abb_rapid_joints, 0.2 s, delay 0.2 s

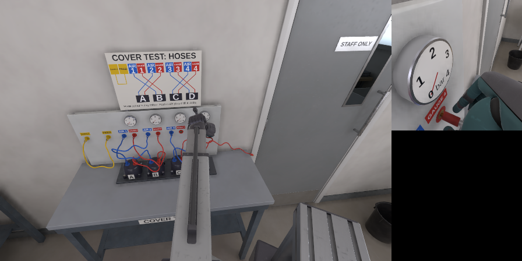R joints 66 95 127 158 56 -86, 318 -711 1080, 51 -37 -78, -74 -65 -17, 9, tips 15 28 122, 15 67 123, 6 36 87, -9 31 78, -18 32 71. Torso joints 699. Base. Head -64 35. Camera -9 90 1696, 35 -74 -58, -90 -43 0
MoveAbsJ [66.3,94.5,127.1,157.8,56.4,-85.9], vmax, fine, tool0;
g_MoveTo 9.0;
Set_thumb [14.9,27.8,121.8];
Set_index [15.0,67.5,122.8];
Set_middle [6.1,36.3,86.8];
Set_ring [-8.6,31.3,78.4];
Set_little [-18.4,32.1,70.8];
Set_torso [698.8];
Set_base [0.0,0.0,0.0];
Set_head [-64.3,35.2];

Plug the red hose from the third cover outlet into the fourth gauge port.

MoveAbsJ [66.9,97.3,120.0,158.9,58.8,-87.8], vmax, fine, tool0;
g_MoveTo 8.7;
Set_thumb [15.3,27.2,121.9];
Set_index [14.7,67.6,122.9];
Set_middle [6.2,36.4,86.6];
Set_ring [-8.5,31.7,77.8];
Set_little [-17.9,32.8,70.8];
Set_base [0.1,-0.1,0.0];
